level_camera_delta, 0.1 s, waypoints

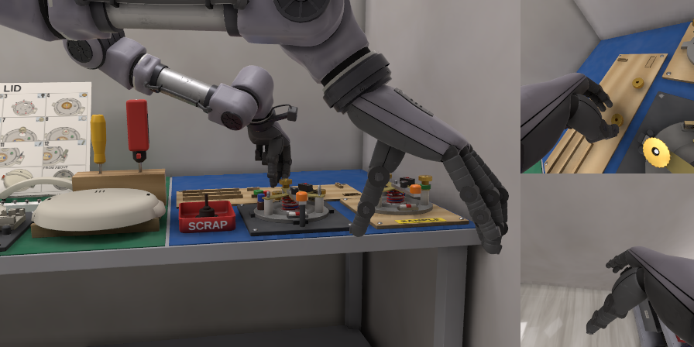R 151 140 492, 0 100 0, 95 0 -30, 96, tips 15 -12 123, 26 105 124, 5 106 125, -16 106 122, -40 102 103. L 35 209 1147, 0 100 0, -36 0 -93, 34, tips 15 -22 124, 23 -71 125, 5 -71 125, -11 -40 66, -27 -38 59. Base. Camera 253, 0 17 99, 100 1 0

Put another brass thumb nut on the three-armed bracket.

L501523498500501500499t500500500i500500500m500501500r500500500l500500500 B500500500
